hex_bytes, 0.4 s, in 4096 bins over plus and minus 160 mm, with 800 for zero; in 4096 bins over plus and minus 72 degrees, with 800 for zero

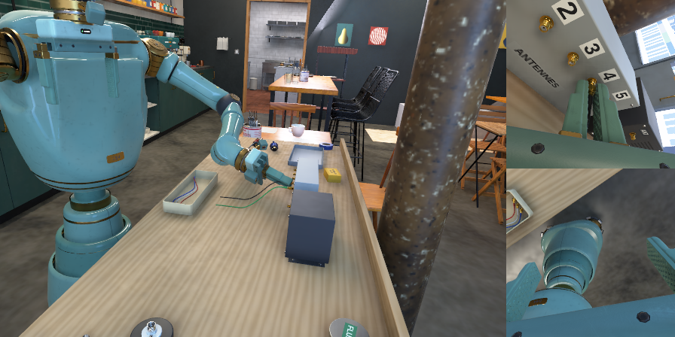R -305 93 599, 0 100 0, -50 0 -87, 110. L 112 334 801, 85 24 -47, -13 -76 -64, 8. Base. Camera 1255, 2 35 94, 100 -5 0

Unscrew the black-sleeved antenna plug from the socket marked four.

8008008008008008000008018007F97917FC6F0D45800800800
